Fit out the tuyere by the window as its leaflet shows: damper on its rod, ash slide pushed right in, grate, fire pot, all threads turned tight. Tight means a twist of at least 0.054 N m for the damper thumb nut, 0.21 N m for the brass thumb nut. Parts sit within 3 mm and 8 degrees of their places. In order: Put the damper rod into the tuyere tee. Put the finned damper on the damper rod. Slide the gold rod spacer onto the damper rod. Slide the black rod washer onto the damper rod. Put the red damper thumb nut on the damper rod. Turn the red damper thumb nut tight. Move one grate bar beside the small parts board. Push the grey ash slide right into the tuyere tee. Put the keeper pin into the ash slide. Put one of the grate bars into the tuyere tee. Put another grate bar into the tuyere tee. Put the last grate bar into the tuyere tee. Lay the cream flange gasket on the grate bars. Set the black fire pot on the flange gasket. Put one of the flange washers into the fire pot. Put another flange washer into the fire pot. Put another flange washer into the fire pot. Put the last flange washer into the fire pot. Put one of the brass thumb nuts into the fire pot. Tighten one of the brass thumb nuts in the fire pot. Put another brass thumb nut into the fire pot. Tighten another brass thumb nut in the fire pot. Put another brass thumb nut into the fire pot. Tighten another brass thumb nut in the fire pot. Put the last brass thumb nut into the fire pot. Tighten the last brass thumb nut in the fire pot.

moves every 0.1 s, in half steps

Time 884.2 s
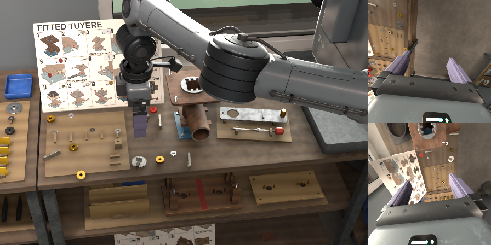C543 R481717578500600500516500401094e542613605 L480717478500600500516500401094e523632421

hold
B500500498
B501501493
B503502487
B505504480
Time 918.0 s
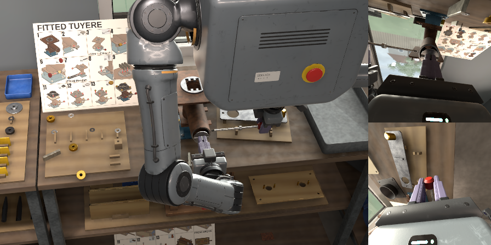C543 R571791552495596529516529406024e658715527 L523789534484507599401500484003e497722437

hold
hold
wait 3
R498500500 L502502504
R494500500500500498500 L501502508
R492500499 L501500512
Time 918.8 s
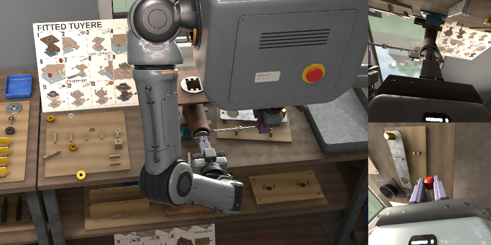C543 R570791551495596529516529406024e657716526 L523789535484507599401500484003e497722437

R490500499 L497500512
R494500500 L497500516
R492498499 L495500520
L495500520
R492500497 L495500516
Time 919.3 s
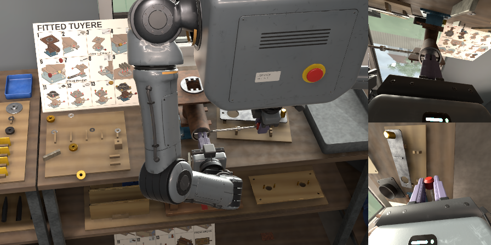C543 R569791551496596529516529406024e656717526 L523790539484507599401500484003e497723439

R492500497
L498498502
hold
L498500500
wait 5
L496500500
hold
hold
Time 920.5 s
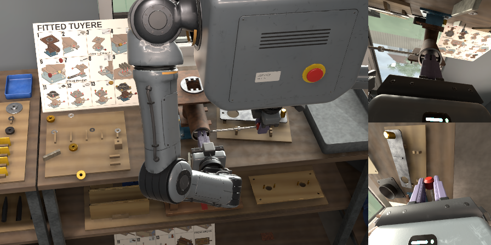C543 R569791551496596529516529406024e656717526 L522790541485507599401500484003e497724440

hold
R496500500
R502500500
R506498500
R510498503
hold
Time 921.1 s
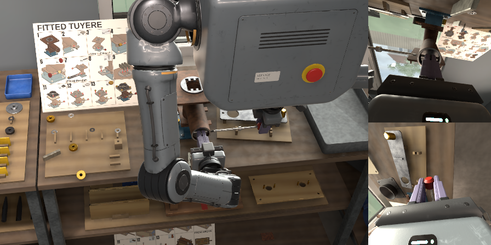C543 R571791551496596529516529406024e657716526 L522790540484507599401500484003e497724440

hold
R500500500
hold
hold
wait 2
R496498500
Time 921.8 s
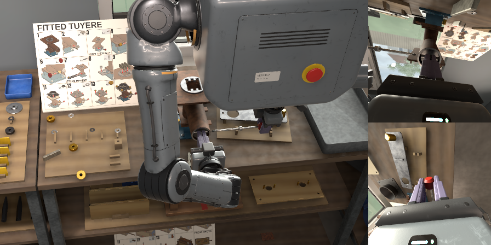C543 R571791552496596529516529406024e658716526 L522790540484507599401500484003e497724440

R492498497
R490500497
R492500497
R492500499
R492500497
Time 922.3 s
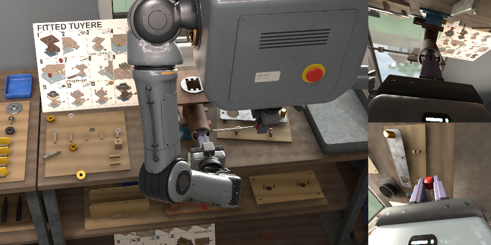C543 R569791551496596529516529406024e656717526 L522789541484507599401500484003e497724440

hold
hold
hold
R494500500
R490500499
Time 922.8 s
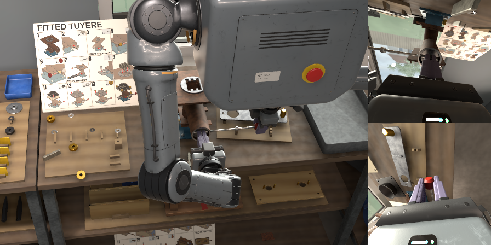C543 R567791551496596529516529406024e655718526 L522790541484507599401500484003e497724440

L500498502
R498500498
R496500498 L500500502
L498502502
R494500500 L498502500
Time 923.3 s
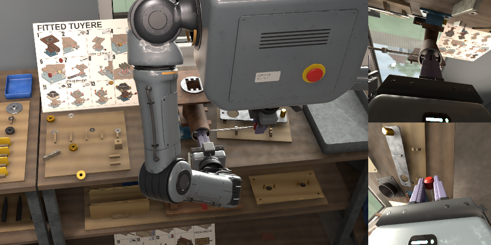C543 R567791551496596529515529406024e654718526 L522790541485507599401500485003e497724440

L498502498
R492500497 L498500496
R492500497500500502500
L498498496
R490500497 L498496498
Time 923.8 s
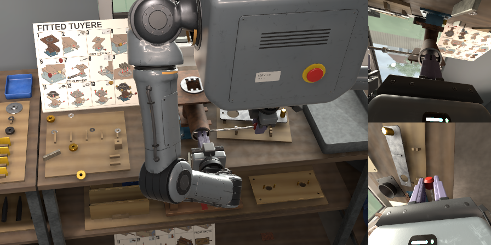C543 R567791551496596529516530406024e654718526 L522789540484507599401500484003e497724440

L498496500
R488500497
L496498500
L496500500
hold
hold
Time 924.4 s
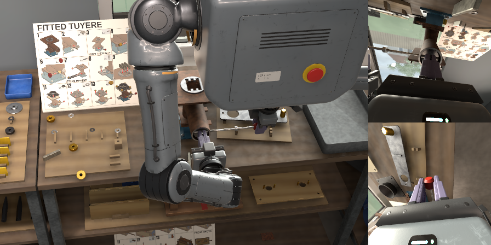C543 R567791551496596529515530406024e654718526 L522789541484507599401500484003e497724440

hold
hold
L494500500
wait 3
R494500498
R498500498
